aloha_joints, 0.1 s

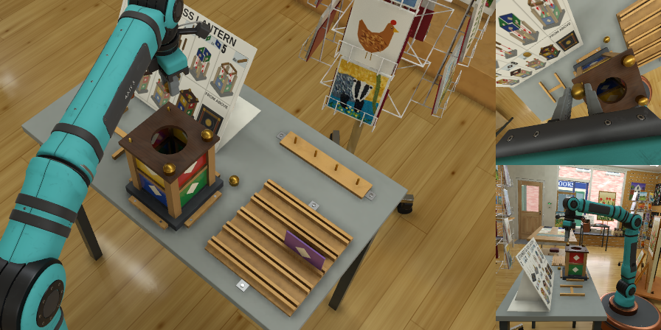R joints -21 1 84 -2 92 -141, 635 216 269, 5 -2 -100, -30 -95 0, 24. Camera 78 -397 1172, 46 32 -83, 62 -78 4
[-0.370, 0.026, 1.464, -0.031, 1.613, -2.468, 0.22]

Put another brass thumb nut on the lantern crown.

[-0.367, 0.010, 1.542, -0.005, 1.580, -2.712, 0.00]
